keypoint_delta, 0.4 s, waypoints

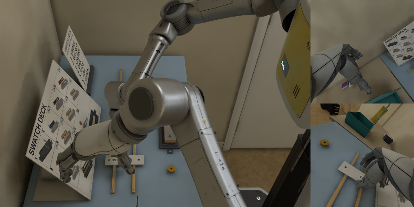R -86 1029 718, 0 100 -3, 3 -3 -100, 54, tips 13 16 134, 26 85 135, 7 86 136, -11 44 71. L -97 597 387, 0 100 0, 100 0 2, 104, tips 9 10 133, 25 -112 135, 6 -113 135, -11 -113 131. Base. Camera 1076, 2 73 69, 100 -2 0

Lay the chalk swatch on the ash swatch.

R499522500501499492500500507t501505500i500495500m500494500r500500499 L499500499501501501501501501 B500500500
